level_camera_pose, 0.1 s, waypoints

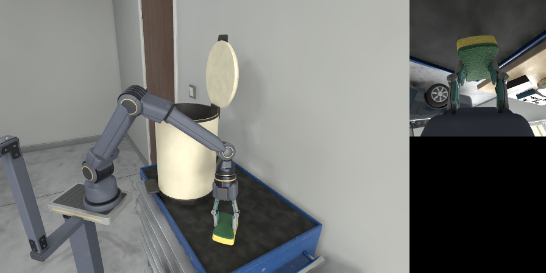R 81 518 568, 5 96 -27, 95 -12 -28, 45. Camera 589, 1 38 93, 100 -3 0
R520630392505596473595488472045

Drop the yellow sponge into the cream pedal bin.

R520620393504596473595488472044
